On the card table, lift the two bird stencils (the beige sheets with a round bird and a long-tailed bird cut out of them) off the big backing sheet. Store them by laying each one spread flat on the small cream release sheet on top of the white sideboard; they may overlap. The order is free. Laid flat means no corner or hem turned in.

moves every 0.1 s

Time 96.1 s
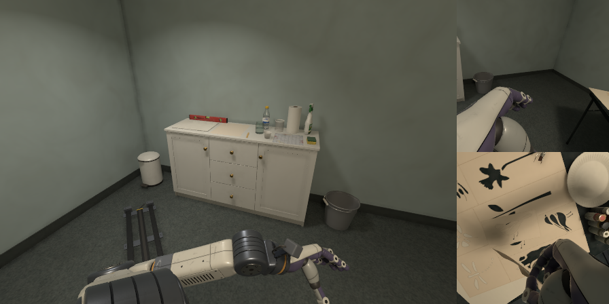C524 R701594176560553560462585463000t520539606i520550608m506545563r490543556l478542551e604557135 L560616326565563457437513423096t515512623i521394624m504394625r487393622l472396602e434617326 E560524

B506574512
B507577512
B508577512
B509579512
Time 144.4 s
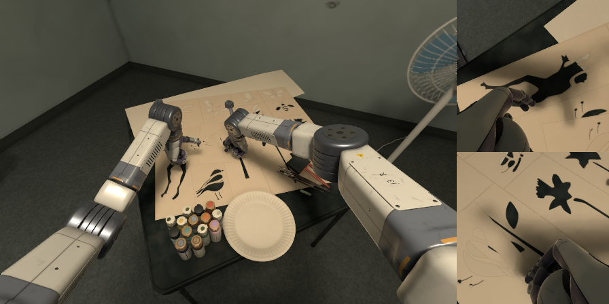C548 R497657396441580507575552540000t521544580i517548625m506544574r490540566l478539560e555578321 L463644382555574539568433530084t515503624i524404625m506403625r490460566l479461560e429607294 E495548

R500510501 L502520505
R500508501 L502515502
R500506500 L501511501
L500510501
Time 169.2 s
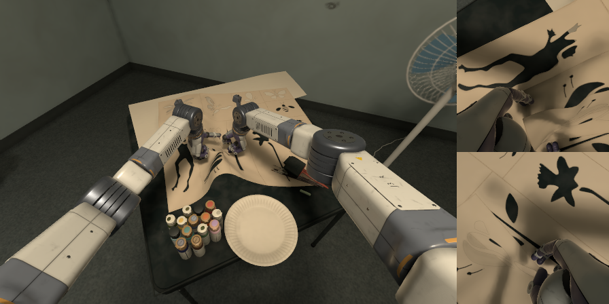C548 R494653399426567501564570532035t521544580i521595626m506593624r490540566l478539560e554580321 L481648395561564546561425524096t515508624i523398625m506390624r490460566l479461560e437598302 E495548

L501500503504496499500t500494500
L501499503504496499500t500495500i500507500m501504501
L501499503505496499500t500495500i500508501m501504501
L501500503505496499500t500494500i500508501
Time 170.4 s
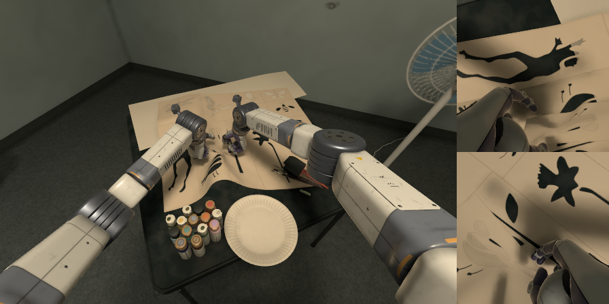C548 R494653399426567501564570532035t521544580i521595626m506593624r490540566l478539560e554580321 L479645395550558565559423523066t515483624i524416625m506388624r490460566l479461560e433604298 E495548

L501500503503497499500t500498500i500505500
L501500503503497499500i500505500
L502501502503498499500t500504500i500505500
L502501502502498499500i500505500
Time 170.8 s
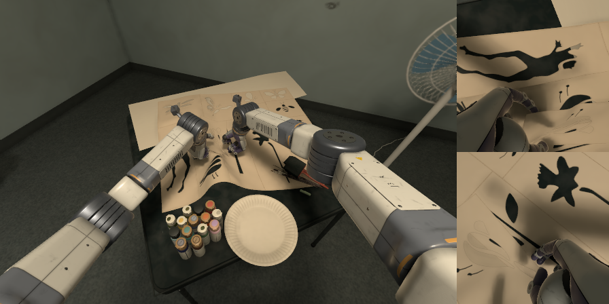C548 R494653399426567501564570532034t521544580i521595626m506593624r490540566l478539560e554580321 L478645395546556569559422523062t515482624i524423625m507388624r490460566l479461560e432605297 E495548

L501501503502498499500i500505500
Lt500503500i500505500
Li500505500
L502501503501500499500t500502500i500505500
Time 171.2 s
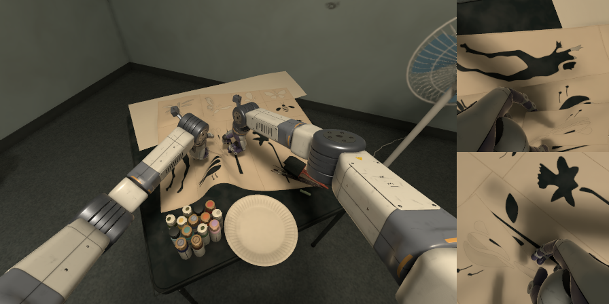C548 R494653399426567501564570532034t521544580i521595626m506593624r490540566l478539560e554580321 L478645395545555570558422523063t515487624i524429625m507388624r490460566l479461560e432605297 E495548

Lt500502500i500505500
Li500505500
Li500505500
Lt500501500i500505500
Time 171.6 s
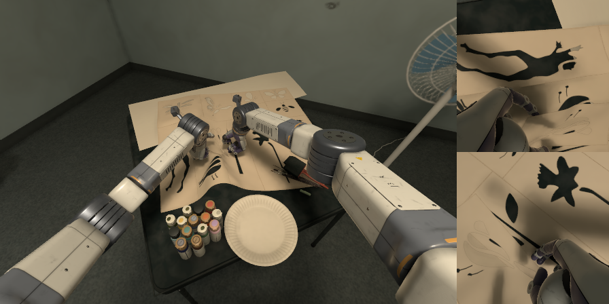C548 R494653399426567501564570532034t521544580i521595626m506593624r490540566l478539560e554580321 L478645395545555571559422523062t515488624i524435625m507388624r490460566l479461560e432605296 E495548

Li500505500
Li500505500
Li500505500
Li500505500
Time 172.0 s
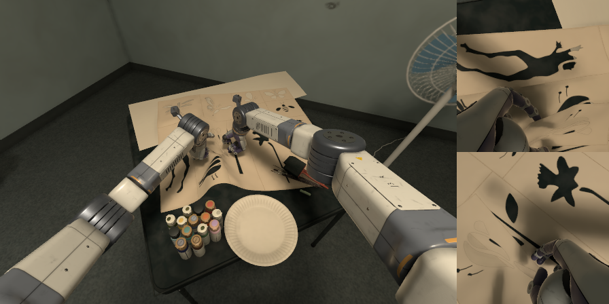C548 R494653399426567501564570532034t521544580i521595626m506593624r490540566l478539560e554580321 L478645395545555571559422523059t515489624i524441626m507388624r490460566l479461560e432605296 E495548

Li500505500
Li500506500
Li500506500
Li500506499
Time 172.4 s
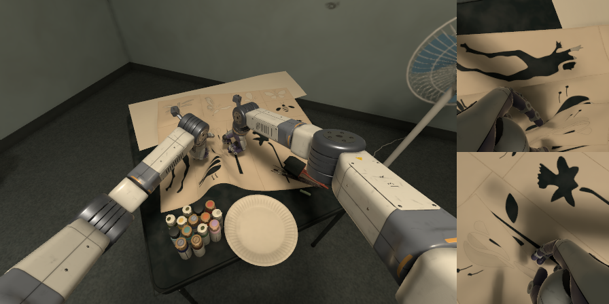C548 R494653399426567501564570532034t521544580i521595626m506593624r490540566l478539560e554580321 L478645395545555571559422523056t515489624i524447626m507388624r490460566l479461560e432605296 E495548

Lt500499500
Lt500494500i499503499m499509502l500500499
Lt500495500i500502499m499511501l500499500
Lt500495500m499506501
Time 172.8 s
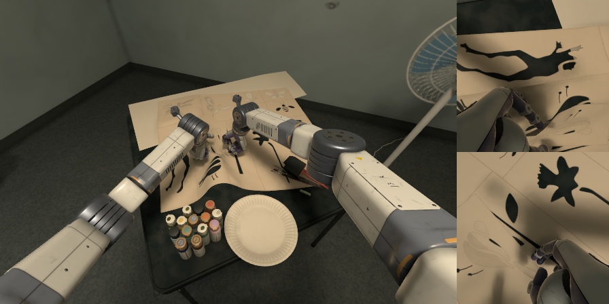C548 R494653399426567501564570532034t521544580i521595626m506593624r490540566l478539560e554580321 L478645395545555571559422523051t515486624i524451625m507388624r490460566l479461559e432605296 E495548

Lt500496500
Lt500496500m499503502
Lt500496500l500501500
Lt500496500
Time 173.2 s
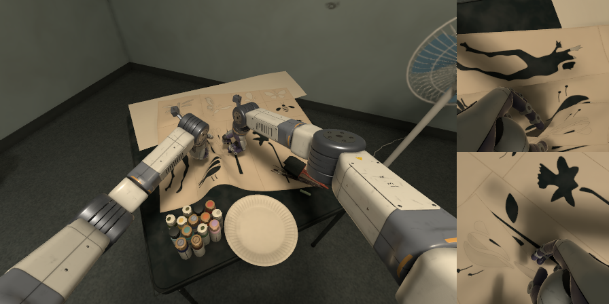C548 R494653399426567501564570532034t521544580i521595626m506593624r490540566l478539560e554580321 L478645395545555571559422523044t515480624i524453624m508388624r490460566l479461560e432605296 E495548

Lt500496500i500497501
hold
Lt500497500
Lt500497500
Lt500497500
Lt500497500
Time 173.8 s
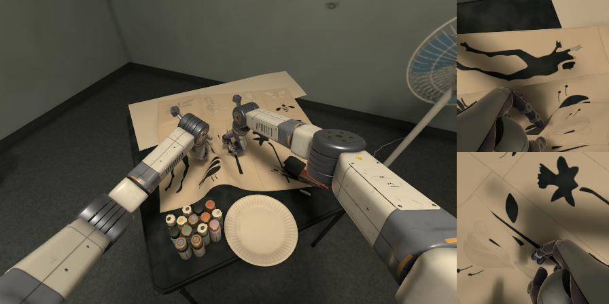C548 R494653399426567501564570532034t521544580i521595626m506593624r490540566l478539560e554580321 L478645395545555571559422523040t516474624i524450625m508388624r490460566l478461560e432605297 E495548

Lt500497500
Lt499497500
Lt499497500
Lt500497500
Lt500497500
hold
Lt500498500
Lt500498500
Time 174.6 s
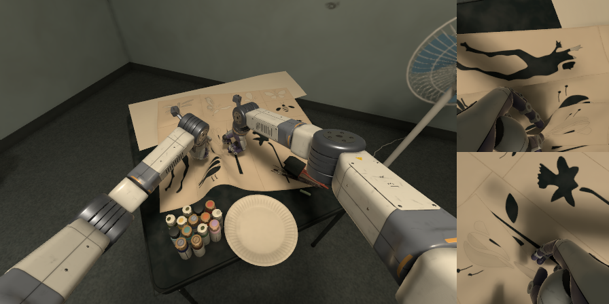C548 R494653399426567501564570532034t521544580i521595626m506593624r490540566l478539560e554580321 L478645395545555571559422523034t515468624i524450625m508388624r490460566l478461560e432605296 E495548

Lt500497500
L503500503
L504499503t500497500
L505496504t500497500
L505495505
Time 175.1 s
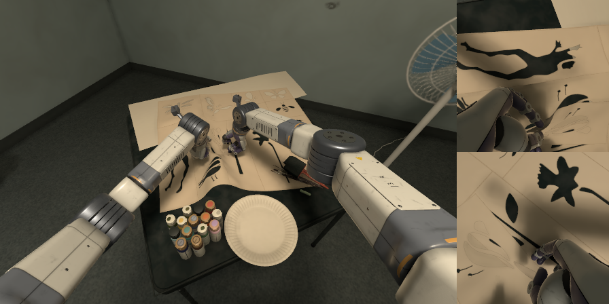C548 R494653399426567501564570532034t521544580i521595626m506593624r490540566l478539560e554580321 L478644395545555571559422523031t515464624i524449625m508388624r490460566l478461560e433605297 E495548

L505494505t500497500
L505495505t500497500
L505496505t500497500
L505496505t500497500
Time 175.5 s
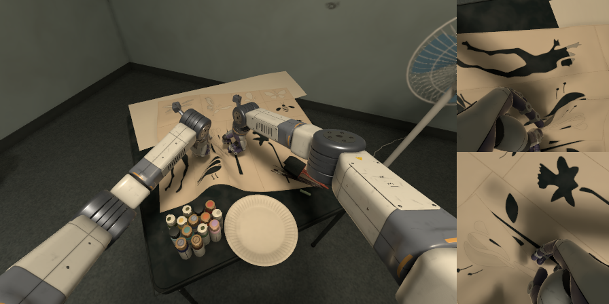C548 R494653399426567501564570532034t521544580i521595626m506593624r490540566l478539560e554580321 L480641396544555571559423523029t515462625i524449625m508385623r490460566l478461560e434604298 E495548

Lt500496500
Lt500495500
Lt500493499
Lt500494499
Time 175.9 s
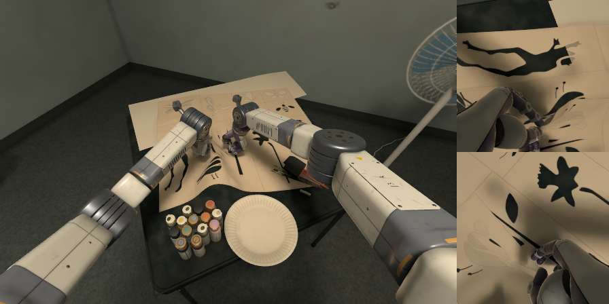C548 R494653399426567501564570532034t521544580i521595626m506593624r490540566l478539560e554580321 L480641396544555571559423524028t515459625i524448626m507385623r490460566l478461560e434603298 E495548

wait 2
Lt500496499
hold
Lt501499499i499503499m499510502
Lt501494497i498506498m499513503r500499499l501499499
Lt502487494i497509497m499516503r500500497l501500497
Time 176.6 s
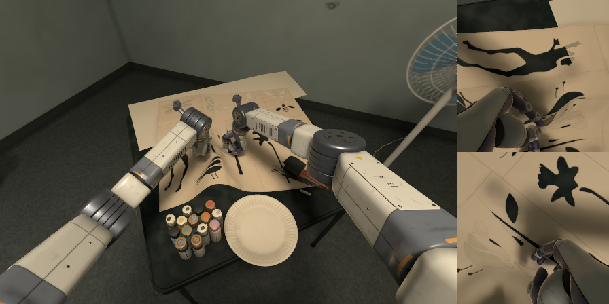C548 R494653399426567501564570532034t521544580i521595626m506593624r490540566l478539560e554580321 L480641396544555571559423524026t514457625i525448626m507385623r490460566l478461560e434603298 E495548

Lt503483493i497510496m499518503l501500497
Lr500500497l501500497
Lr500500497l501500497
Lt503491496
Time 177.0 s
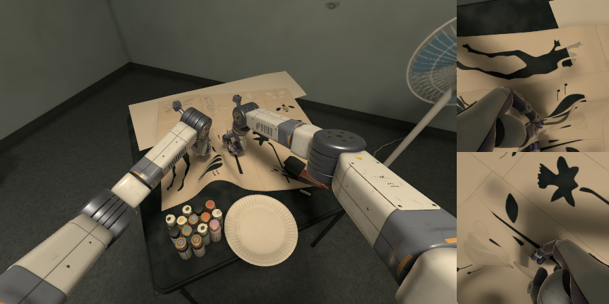C548 R494653399426567501564570532034t521544580i521595626m506593624r490540566l478539560e554580321 L480641396544555571559423524013t513449622i524450625m507392624r490460562l479461556e434603298 E495548

Lr500500497l500500498
Lr500499497l500500498
L503500504501501499500l500500498
R493510495497499506500 L503499505500501502500r500499498l500499498
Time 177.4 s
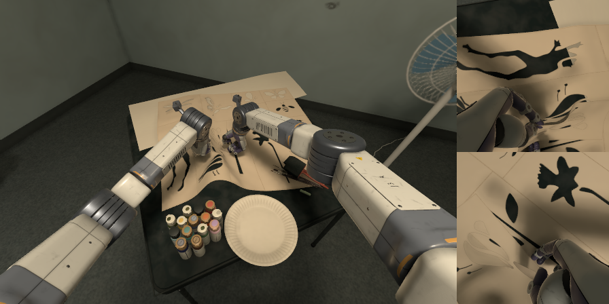C548 R494653399426567501564570532034t521544580i521595626m506593624r490540566l478539560e554580321 L480641396544556570559423524012t513448621i524450625m507392624r490460558l479461553e434603298 E495548

R495509496497498508500 L504498506499501504500
R496509496497498509500 L504498506498502505500r500499499
R496509496497498509500 L503499506498502505500l500499499
R496509497496498509500 L503499507497502506500r499499499
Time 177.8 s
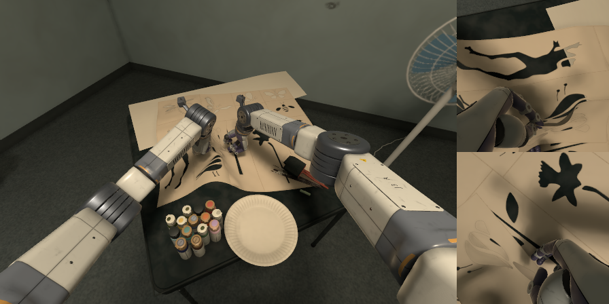C548 R494653399421562499558575532034t521544580i521594626m506592624r490540566l478539560e556581321 L480640397540562567565429526012t512448621i524450625m506393625r490459557l479460552e437600301 E495548

R496509497496498509500 L503499507497501506500r499499499l500499499
R499508498497499508500m498503501 L501500504497501506500t504492497i497509497m500504500
R501508497497499508500m496506501 L501500503497501506500r500499499
R501508498497498508500m494510501 L501500503496501507500e509486509
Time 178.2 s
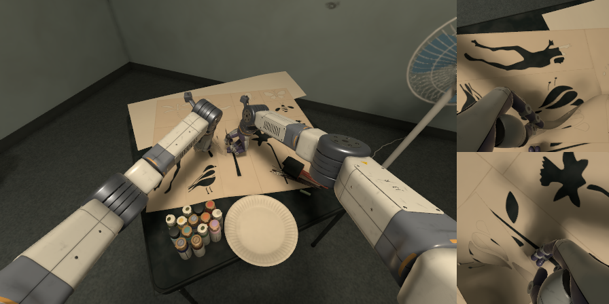C548 R495652398417556497552579531032t521544580i521594626m506589625r490540566l478539560e557583320 L481640398537567565571435527006t512448621i524450626m506404626r490458556l478459551e442596304 E495548

R501508498497498507500m492512500 L501501503495501507500t505493498
Rm491515499 L501501504496501507500t505496500i498507498m500498500r500499500e510483509
Rm491517498 L501500504496501507500t504499501i499505498m500496500e512483508
Rm492517497 L501500504496500507500t504501501m500496500l500500501e514482507
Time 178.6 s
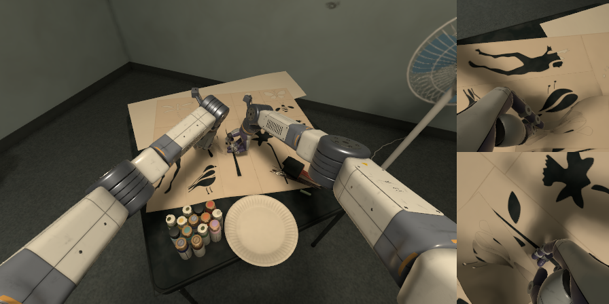C548 R495651399414551495547582532035t521544580i521597626m503592626r490540566l478539560e556583320 L481640399530575560578445530007t511449622i524452625m506403626r490457556l478459551e446589307 E495548

Rm494516497 L501500503496500506500t505501501i499503499m500497500r500501502l501500502e515485506
Rm496516497 Lt505501501m500498500r500501503l501501503
Rm498515497 Lt505501501m500498500r500501504l501501503
Rm500515497 Lt505502501i500501500r500501503l500501503
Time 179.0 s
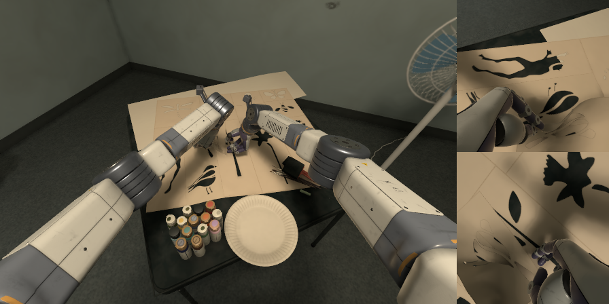C548 R495651399414551495547582532036t521544580i521598626m503593626r490540566l478539560e556583320 L481640399526578557581450531009t510450623i524453625m506400626r490458558l479459553e450585309 E495548

Rm501515497 Lt505501501i500502499m500500499r500501503
Rm501516498 Ll500501502
Rm501515499 Lt505499500i499502499r500501502
R501511497498500502500m499514499 Lm500501500
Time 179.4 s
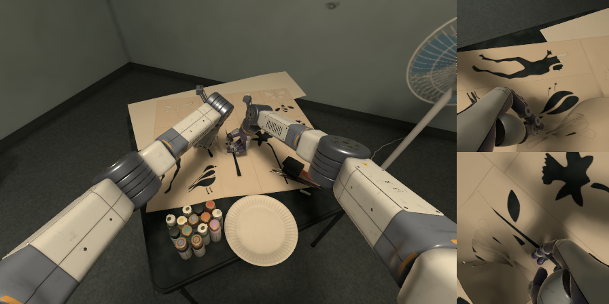C548 R495651399414551495547583531036t521544580i522598626m505593625r490540566l478539560e556584320 L481639399526578557581450531010t510452623i524454624m506400625r490459562l478461556e450585309 E495548

Rm498513500 Lt505499500i499501500
Rm496512500
Rm494512500 Ll501500501
Rm493513499 Lm500499500r500500501
Rm492514498 Lt505500501i500501500
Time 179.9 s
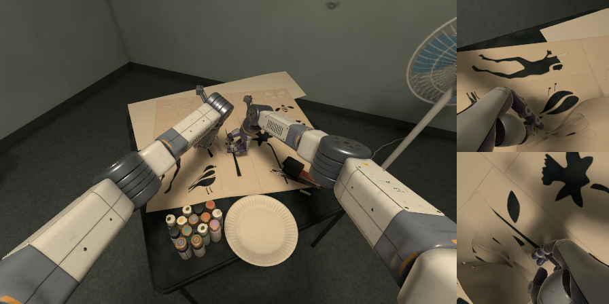C548 R495651399414551495547582532035t521544580i521597626m504592626r490540566l478539560e557584320 L481640399526578557581450532009t511451623i524453625m506400625r490460563l479461557e450585309 E495548

L500502502r500500501l500500501
Rm493515497 L500503503
Rm494514497
Rm495514497 L500502502
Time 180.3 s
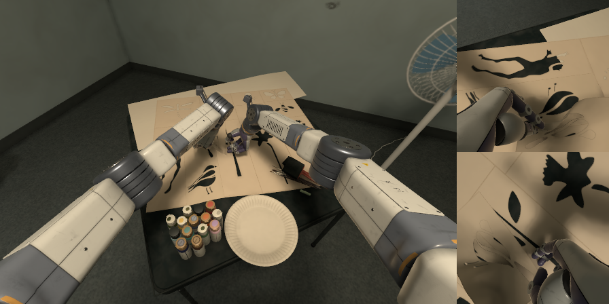C548 R495651399414551495547582532036t521544580i521598626m503592626r490540566l478539560e557584320 L481640399525578557581450532010t511451624i525452625m506400625r490460564l479461558e451585309 E495548

Rm496514497 Lr500500501
Rm497515497
Rm498516498
Lm498508500
Rm499515499 Lm497508500
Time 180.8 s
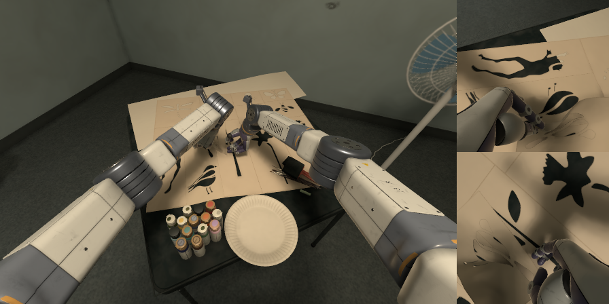C548 R495651399414551495547583532036t521544580i521598626m504593625r490540566l478539560e557584320 L481640399526578557581450532008t511451624i525452625m505404625r490460565l479461558e451585309 E495548

Rm498514499 Lm496503502
Rm498513500 Lm498508500
Rm497512500
Lm500508500
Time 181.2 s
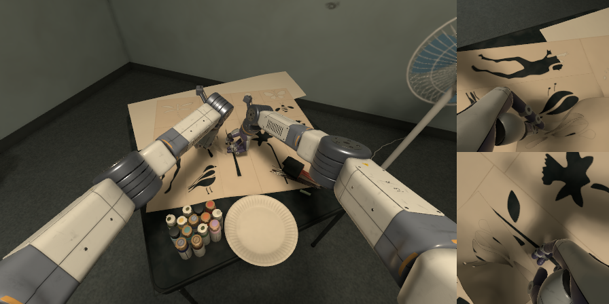C548 R495651399414551495547582532035t521544580i521597626m505592626r490540566l478539560e557584320 L481640399526578557581450532003t511451624i525452625m503413625r490460565l479461558e451585309 E495548

Rm496512500 Lm500507499
Rm495513499 Lm500507499
Rm494514498 Lm500507499
Rm494515497 Lm501505500
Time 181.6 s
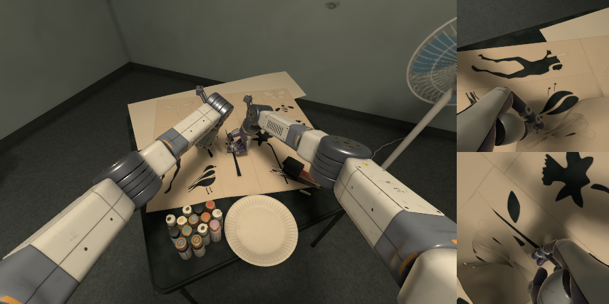C548 R495651399414551495547582532035t521544580i521597626m504592626r490540566l478539560e557584320 L481640399526578557581450532000t511451624i525452625m503421625r490460565l479461558e451585309 E495548

Rm493515497 Lm501505500
Lm500505500
Rm494516497 Lm500505500
R500511496m495516497 L500501502m500505500
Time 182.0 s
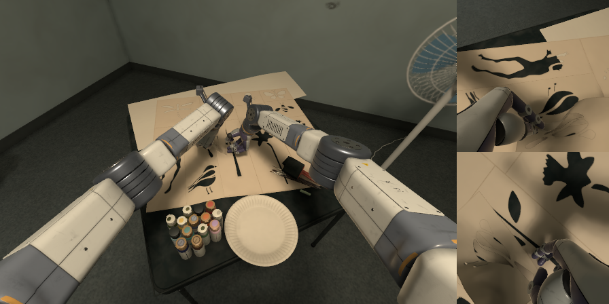C548 R495651399414551495547582532036t521544580i521598626m503592625r490540566l478539560e557584320 L481640399526578557581450532000t511451624i525452625m503426625r490460565l479461558e451585309 E495548

L500496506501500498500m500505499
Rm496516498 L500492510502500497500m500506499e495490504
Rm497516499 L499489512503499496500m500506499e492487506
Rm498515499 L499489511503499496500m501505499e492487506
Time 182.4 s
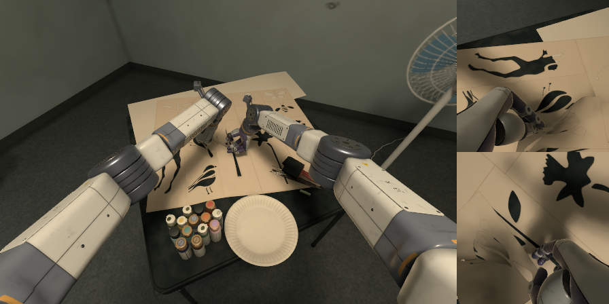C548 R495651399414551495547582532036t521544580i521598626m504593625r490540566l478539560e557584320 L481637402528575560579447530000t511451624i525452625m503433624r490460565l479461558e449582310 E495548

L499489512503499495500m501505499e493489505
Rm498514499 L500489512503499495500m501505499e494488505
L500489512503499495500m500505499e494489504
L500488512503499496500m500505499e495487504
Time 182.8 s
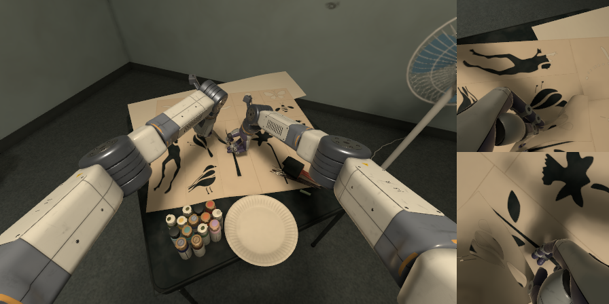C548 R495651399414551495547582532036t521544580i521598626m504593626r490540566l478539560e557584320 L481631406532570563575440529000t512452624i525451625m504437624r490460565l479461558e447577312 E495548

L500489512503499496500m500506498e496487504
Rm496515498 L500488512503499496500t503499500e497487504
L500489511503499496500m500506498e497488504
Rm495515498 L501488511503499496500e498488503
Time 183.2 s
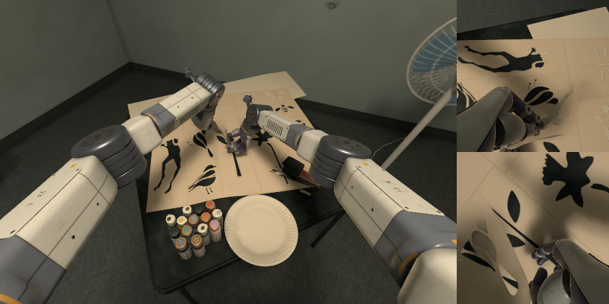C548 R495651399414551495547583532036t521544580i521598626m504593626r490540566l478539560e557584320 L482625411535565567570434527000t512454625i525451625m504440623r490460565l479461558e445572314 E495548

Rm495515497 L501489511503499496500m501506498e500490503
L502488512503499496500m501506498
L502489511502499496500
L502490510502499497500m500506497
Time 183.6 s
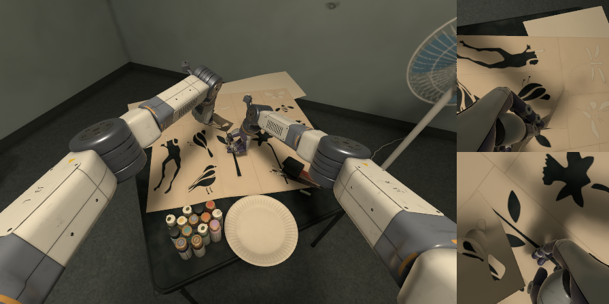C548 R495651399414551495547583532036t521544580i521598626m504593625r490540566l478539560e557584320 L483619415537560570566429526000t513455625i525451625m504441623r490460565l479461558e446569315 E495548

Rm495516498 L501494507m500506497
hold
Lm501506497
Rm496516499
Rm496515499
L500498503500500499500
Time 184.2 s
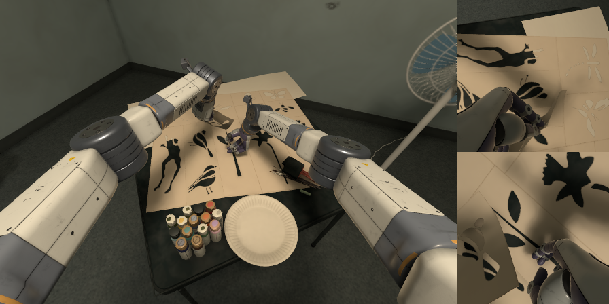C548 R495651399414551495547582532036t521544580i521598626m504593626r490540566l478539560e557584320 L483618416537559571565429525000t513455625i525451625m504442623r490460565l479461558e447568315 E495548

Rm497515499 L500491506500500498500m500506497
Rm497515498 L500484508501500497500e499487503
L501481509501500497500
L499480508500501497500
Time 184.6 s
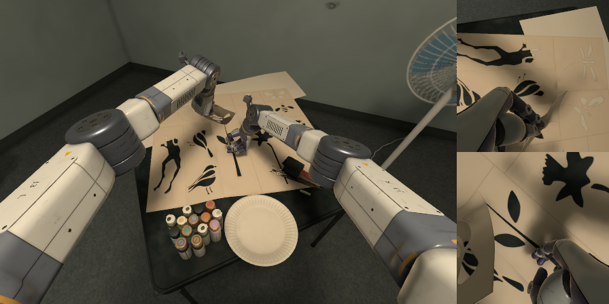C548 R495651399414551495547582532036t521544580i521598626m504593626r490540566l478539560e557584320 L483613417539557572563426524000t513455625i525451625m504442623r490460565l479461558e447564316 E495548

L499481507500501497500
Rm497516497 L498479505500500497500
L496477503500500496500m501506497e488486502
Rm497515497 L492474500500500496500
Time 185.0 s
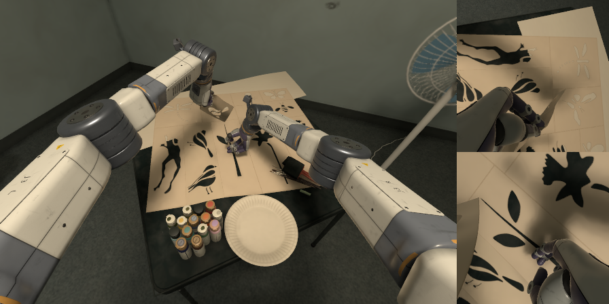C548 R495651399414551495547583532036t521544580i521598626m504593625r490540566l478539560e557584320 L482602419543555572559423524000t513456625i525451625m504443623r490460565l479461558e445559316 E495548

L488474496500500496500
Rm496516498 L480478490500498496500
L471485485500496496500
L461494480500494497500e451526489
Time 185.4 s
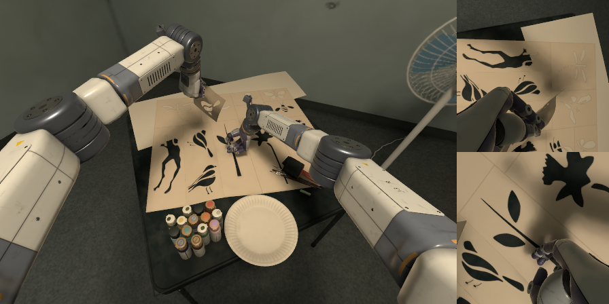C548 R495651399414551495547583532036t521544580i521598626m504593625r490540566l478539560e557584320 L475592415543552573555420525000t513456625i525451625m504443623r490460565l479461558e429557315 E495548

Rm496515499 L454499478500494497500e459547484
L448501477500492497500e466554480
Rm495514499 L445501476501491497500e469547478
L447502476501491497500m500506497e471539476
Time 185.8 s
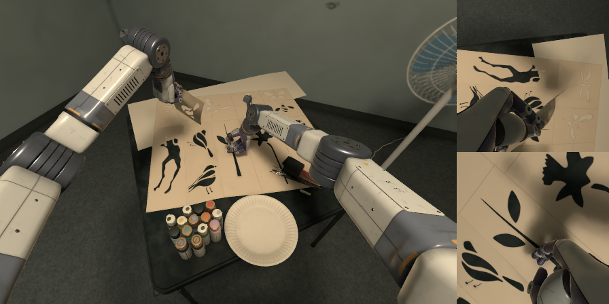C548 R495651399414551495547582532036t521544580i521598626m504593626r490540566l478539560e557583320 L455591404538550578549418529000t513456625i525451625m504443623r490460565l479461558e414575308 E495548

L447502476501492497500e473532476
L448502476500492497500e474526476
Rm496515498 L448502475500492498500e474523475
L448502475500492498500m501506497e475519475
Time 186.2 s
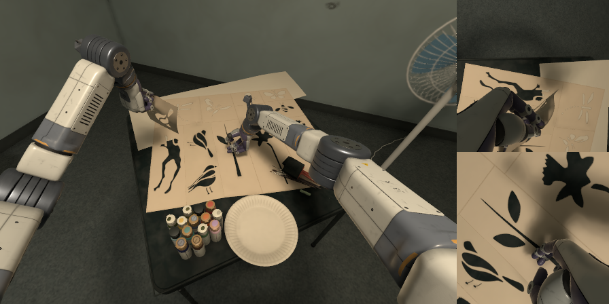C548 R495651399414551495547582532036t521544580i521598626m504593626r490540566l478539560e557584320 L433591394531548582542415533000t513456625i525451625m504443623r490460565l479461558e403586298 E495548

Rm497515498 L448502475501492497500e475516474
Rm497515497 L448501476501492497500e475513473
L448501476500492497500
L450501477500492497500
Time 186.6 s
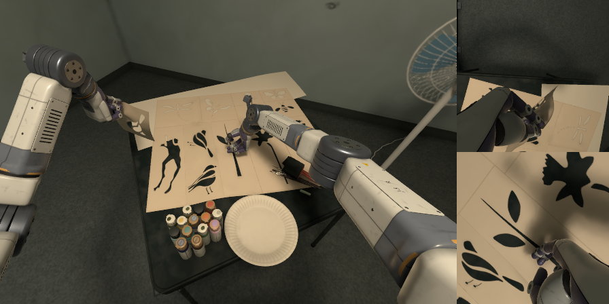C548 R495651399414551495547582532036t521544580i521598626m504593625r490540566l478539560e557584320 L414590384524546586535414536000t514456625i525451625m504444622r490460565l479461558e393592287 E495548

Rm497516498 L454501478500492498500
L461501481500494498500m500506497
L471501487500496499500
L482502494500497499500
